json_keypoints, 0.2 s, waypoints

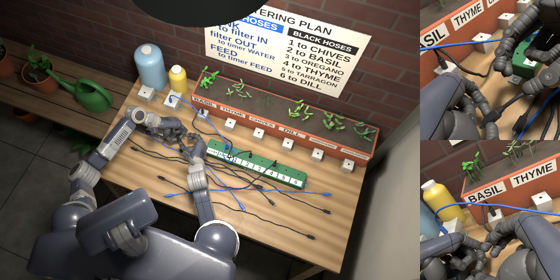R 522 -21 956, 48 71 -51, 81 -58 -5, 28, tips 15 25 124, 24 68 125, 7 68 125, -10 40 66, -21 39 59. L 552 17 891, -32 -28 -91, -63 78 -2, 2, tips 18 -35 106, 19 -57 107, 6 -45 63, -10 -42 56, -22 -42 51. Base. Camera -111 -236 2372, 42 7 -91, 14 -99 -2
{"right": {"points": [464.2, -106.6, 1017.5, 502.8, -7.3, 957.3, 541.7, -35.4, 955.0], "thumb": [15.0, 25.3, 124.0], "index": [23.7, 68.3, 125.3], "middle": [6.5, 68.4, 124.9], "ring": [-9.8, 40.4, 66.2], "little": [-21.2, 39.3, 59.4]}, "left": {"points": [590.1, 50.9, 999.8, 545.2, 25.5, 891.0, 558.8, 8.7, 891.4], "thumb": [18.0, -34.5, 106.1], "index": [18.6, -57.2, 107.3], "middle": [6.5, -45.2, 62.7], "ring": [-10.0, -42.1, 56.3], "little": [-22.0, -41.8, 50.9]}, "base": [0.0, 0.0, 0.000]}

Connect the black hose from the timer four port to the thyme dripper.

{"right": {"points": [469.7, -99.9, 1016.1, 507.1, -0.8, 954.7, 546.4, -28.7, 952.6], "thumb": [15.2, 25.7, 124.0], "index": [23.6, 68.3, 125.3], "ring": [-9.9, 40.5, 66.2], "little": [-20.9, 39.2, 59.4]}, "left": {"points": [598.0, 59.3, 995.9, 544.1, 23.1, 894.5, 557.4, 8.2, 894.7], "thumb": [19.0, -41.2, 102.9], "index": [19.3, -52.8, 105.0], "middle": [6.5, -44.9, 63.3], "ring": [-10.1, -42.2, 56.3], "little": [-21.4, -41.0, 51.5]}, "base": [-0.5, -0.4, 0.000]}
